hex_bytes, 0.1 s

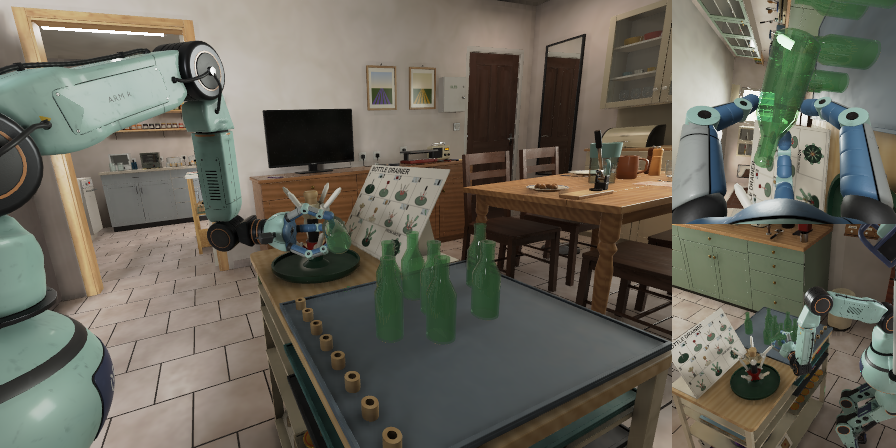R -24 183 700, 98 -1 -20, 9 91 39, 48, tips 0 -39 147, 25 15 145, -25 15 145. Base. Camera 344, -1 23 97, 100 6 0

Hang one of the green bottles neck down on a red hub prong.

7D57F67E97FF7B971FC38800800800800800800800800800800800800
